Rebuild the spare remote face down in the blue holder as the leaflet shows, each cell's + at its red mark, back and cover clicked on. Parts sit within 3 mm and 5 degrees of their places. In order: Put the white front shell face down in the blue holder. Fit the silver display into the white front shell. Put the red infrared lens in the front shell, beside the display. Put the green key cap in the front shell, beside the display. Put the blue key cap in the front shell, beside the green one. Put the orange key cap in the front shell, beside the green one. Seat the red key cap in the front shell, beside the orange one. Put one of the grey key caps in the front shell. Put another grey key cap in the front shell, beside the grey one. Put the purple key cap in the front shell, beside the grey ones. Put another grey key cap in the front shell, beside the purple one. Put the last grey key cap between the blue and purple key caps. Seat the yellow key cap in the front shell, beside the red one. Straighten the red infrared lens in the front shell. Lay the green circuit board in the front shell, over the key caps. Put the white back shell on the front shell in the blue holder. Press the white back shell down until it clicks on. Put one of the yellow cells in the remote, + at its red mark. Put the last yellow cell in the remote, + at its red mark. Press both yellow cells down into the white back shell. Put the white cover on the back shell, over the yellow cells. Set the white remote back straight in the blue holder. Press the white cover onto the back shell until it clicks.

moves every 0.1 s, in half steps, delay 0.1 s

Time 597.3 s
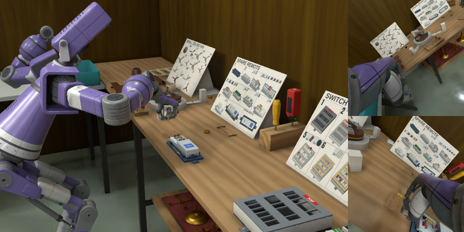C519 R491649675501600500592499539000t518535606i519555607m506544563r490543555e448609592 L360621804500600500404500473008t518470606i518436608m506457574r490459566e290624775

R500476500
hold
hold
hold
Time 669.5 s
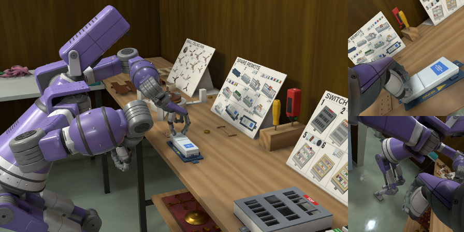C519 R457637526500600500449500586000t517541604i519551606m507544564r490543556e404607499 L501655645501600500406500467024t515473625i524434625m506434625r490460566e449593706

Rt501501499i501499499m500500497r500501498
Rt500497501i500503501r500501498
Rt500497501m500501500r500500501
Rm500500503r500499503
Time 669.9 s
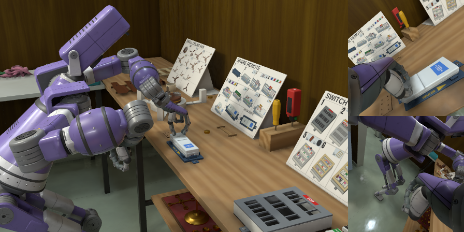C519 R457637526500600500449500586000t517539604i520553607m507544561r490544555e404607499 L501655645501600500406500466024t515473625i524434626m506434625r490460566e449593706

Rt501505498i501495498m500500505r500498504
Rt502514492i502487492r500499503
Rt503520487i503482486m500500501r500500501 L500502500
Rt503515490i503486490m500500497r500501498 L501504499
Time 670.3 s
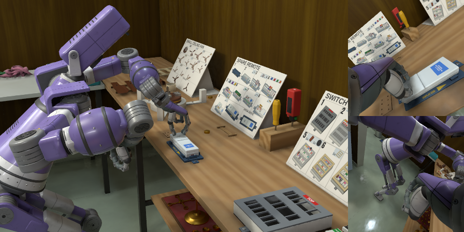C519 R457637526500600500449500586000t517541604i520551606m507544566r490542559e404607499 L501655645501600500406500466024t515473625i524434626m506434625r490460566e449593706

Rt502511493i503490493 L501508499
Rt502506496i502494496m500500497r500501498 L500512500
Rt501501499i501498499m500501497r500501498 L500514500499500501500
Rt500497501i500503501r500501498 L500514500
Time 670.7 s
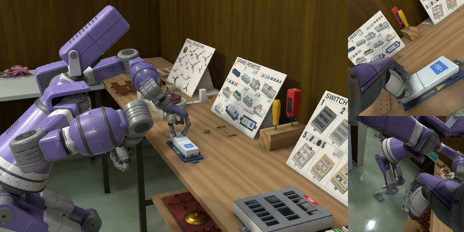C519 R457637526500600500449500586000t518541604i523551606m507545562r490543556e404607499 L502656645501600499406500467024t515473625i524434625m506434625r490460566e449594706

Rt499497501m500501501r500499500 L500520500
Rm500499504r500499502 L500524500501500501500
Rt500505497i500495497m500499505r500498504 L499526501
Rt502514492i502487492m500499504 L499528501
